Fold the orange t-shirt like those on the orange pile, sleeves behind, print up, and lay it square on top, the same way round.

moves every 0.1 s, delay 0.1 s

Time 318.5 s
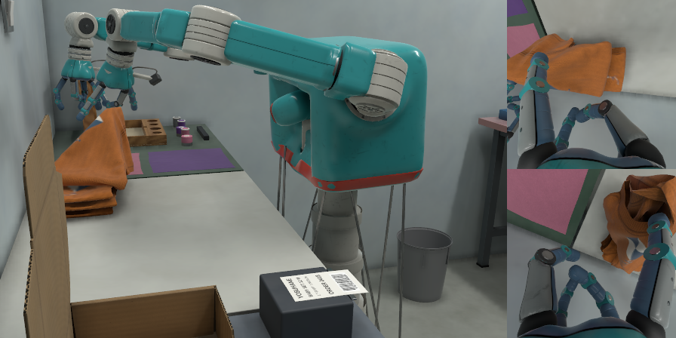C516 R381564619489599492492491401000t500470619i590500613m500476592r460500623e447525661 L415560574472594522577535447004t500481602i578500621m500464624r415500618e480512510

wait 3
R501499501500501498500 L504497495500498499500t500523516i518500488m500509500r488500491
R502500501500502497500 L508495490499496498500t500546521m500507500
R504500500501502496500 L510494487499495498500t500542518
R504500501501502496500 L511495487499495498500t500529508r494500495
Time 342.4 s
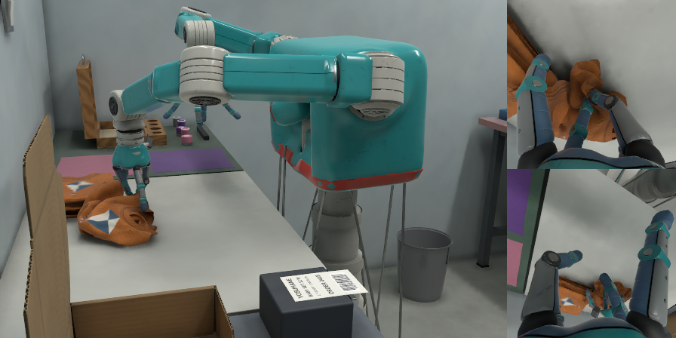C516 R464569604500600500492500400040t500473623i594500611m500527623r408500612e455513675 L431604554500600500588500548000t500506626i576500621m500495627r425500622e477529503

L503484497
L504483497500498500500
L503482497500498500500
L504481497500497500500
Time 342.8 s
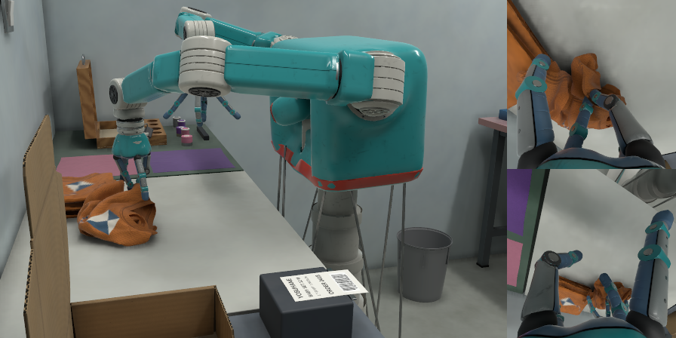C516 R464569604500600500492500400040t500473623i594500611m500527623r408500612e455513675 L432597553500600500586500551000t500506625i576500621m500495627r425500622e478525501

L504480496500496500500
L505480496500495500500
L506480495500495500500
L506480494500494500500
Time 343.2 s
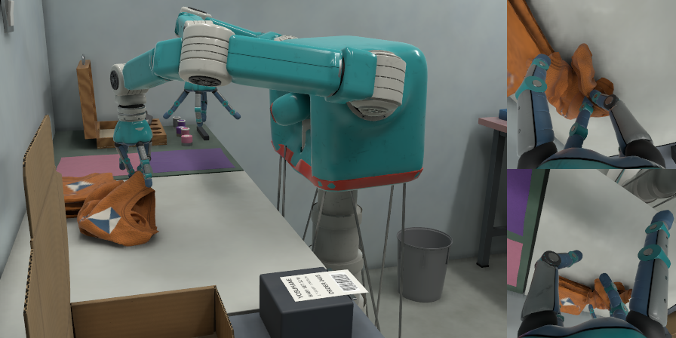C516 R464569604500600500492500400040t500473623i594500611m500527623r408500612e455513675 L433590551500600500583500556000t500506625i576500621m500495627r425500622e479520498

L506481494500494500500e504484494
L506481494500494500500
L506481494500495500500m500547456
L507483494500495500500t500467473
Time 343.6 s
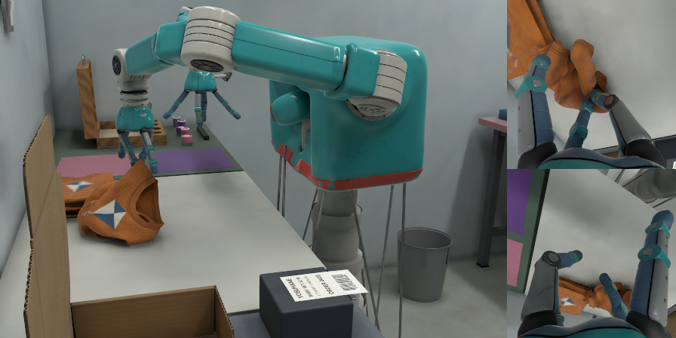C516 R464569604500600500492500400040t500473623i594500611m500527623r408500612e455513675 L435582548500600500577500563000t500506625i576500621m500496627r425500622e481513494

L506484494500495500500
L506485495500496500500
L506486495500496500500
L506488495500496500500
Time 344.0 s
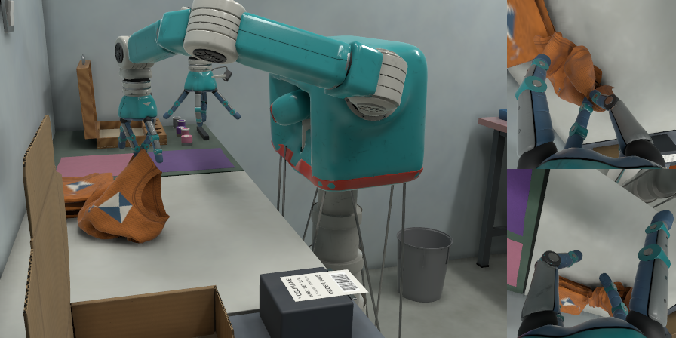C516 R464569604500600500492500400040t500473623i594500611m500527623r408500612e455513675 L438575546499600500573500568000t500506625i576500621m500496627r425500622e483508491

L505490495500497500500
L504492497500498499500
hold
hold
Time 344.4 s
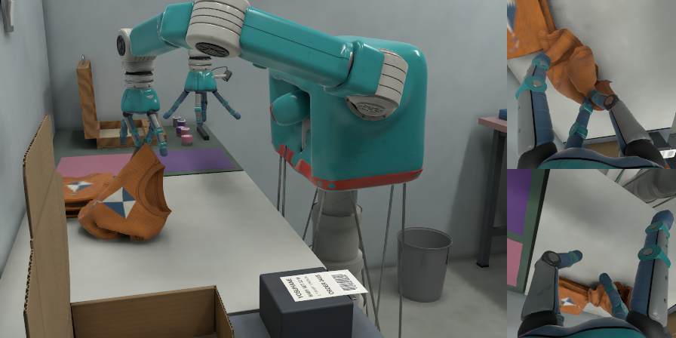C516 R464569604500600500492500400040t500473623i594500611m500527623r408500612e455513675 L440572544500600500570500571000t500506625i576500621m500496627r425500622e484506488

hold
hold
hold
L501499500
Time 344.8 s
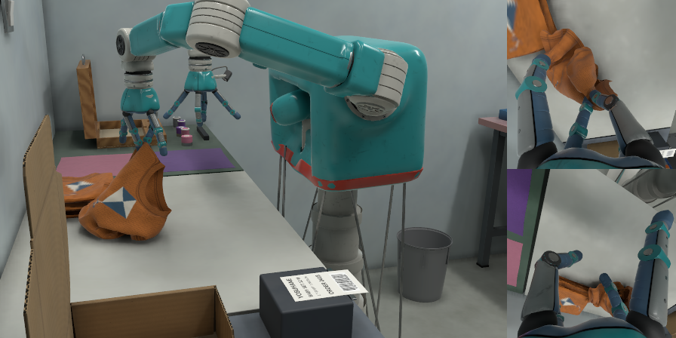C516 R464569604500600500492500400040t500473623i594500611m500527623r408500612e455513675 L439572544500600500570500571000t500506625i576500621m500496627r425500622e484506488

L501499500500500501500
hold
hold
hold
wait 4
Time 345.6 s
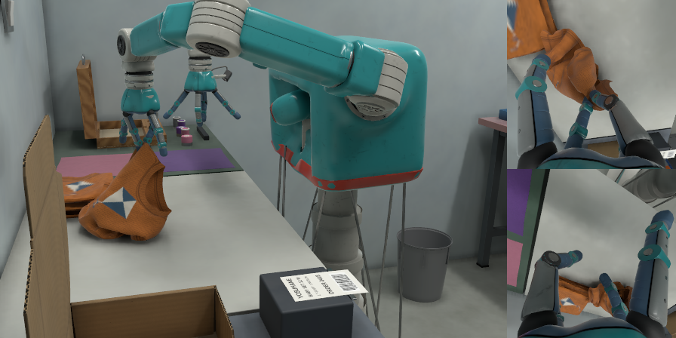C516 R464569604500600500492500400040t500473623i594500611m500527623r408500612e455513675 L439572544500600500570500571000t500506625i576500621m500496627r425500622e484506488

L503493498500499500500
L505487496500498500500
L507484495500497500500
L508483495500497500500
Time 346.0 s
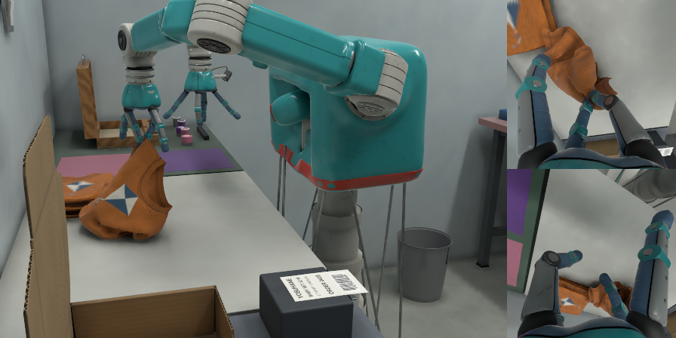C516 R464569604500600500492500400040t500473623i594500611m500527623r408500612e455513675 L441569543500600500569500573000t500506625i576500621m500496627r425500622e485504487

L509481494500497500500
L510480493500496501500
L510478492500496501500
L511477492500496500500
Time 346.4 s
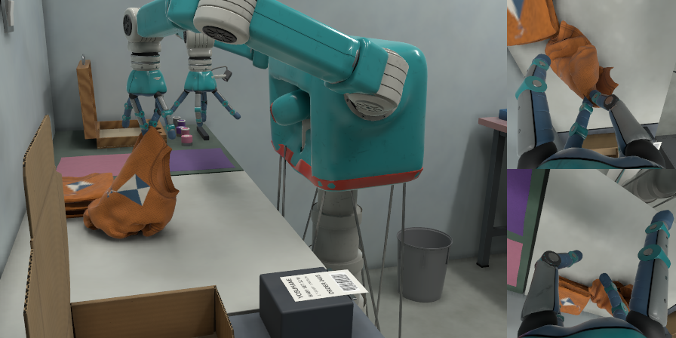C516 R464569604500600500492500400040t500473623i594500611m500527623r408500612e455513675 L444561540499600500565501576000t500506625i576500621m500496627r425500622e489500483

L511476491500496500500
L512475490500496500500
L513474490500495500500e515484491
L514473490500495501500
